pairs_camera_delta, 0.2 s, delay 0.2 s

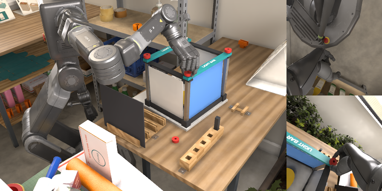R 169 -86 1120, 7 83 55, 67 37 -64, 11, tips 11 28 124, 16 63 125, 7 45 63, -10 43 56, -22 41 51. L -361 139 2050, -7 16 98, -33 -93 13, 27, tips 15 -17 124, 15 -76 126, 7 -44 74, -10 -40 66, -21 -39 59. Base. Camera 1629, -5 -83 -56

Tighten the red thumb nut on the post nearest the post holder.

R: position x=+0 y=-1 z=+1 rotation rx=+0.2 ry=+2.1 rz=+1.4 grip=-11 thumb thumb_x=+8 thumb_y=+19 thumb_z=-6 index index_x=+2 index_y=-17 index_z=-6 middle middle_x=+0 middle_y=+0 middle_z=+0 ring ring_x=+0 ring_y=+0 ring_z=+0 little little_x=+0 little_y=+0 little_z=+0 | L: position x=+0 y=+0 z=+0 rotation rx=-0.1 ry=+0.0 rz=+0.0 grip=-1 thumb thumb_x=+0 thumb_y=+0 thumb_z=+0 index index_x=+0 index_y=+1 index_z=+0 middle middle_x=+0 middle_y=+0 middle_z=+0 ring ring_x=+0 ring_y=+0 ring_z=-1 little little_x=+0 little_y=+0 little_z=+0 | base forward=+0 left=+0 turn_left=+0.0
